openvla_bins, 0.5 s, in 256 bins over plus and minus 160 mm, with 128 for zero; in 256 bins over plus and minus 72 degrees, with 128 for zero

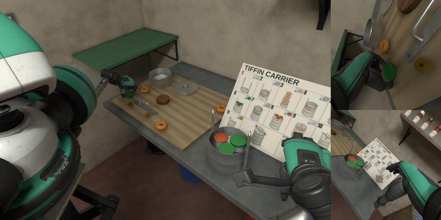R 264 128 498, 23 50 83, 30 -85 43, 96, tips 15 -12 123, 21 106 124, 4 106 125, -13 107 122, -28 104 102. L -210 -95 1291, -17 54 82, -80 42 -44, 34, tips 15 -14 125, 14 -83 125, 6 -44 71, -10 -40 63, -21 -39 57. Base. Camera 706, -10 -79 -60

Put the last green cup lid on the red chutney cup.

128 128 128 128 128 128 255 128 128 128 128 128 128 128 128 128 128 128 128 128 128 128 141 91 81 128 128 128 51 128 127 128 128 129 128 128 128 124 128 128 126 128 128 125 128 128 128
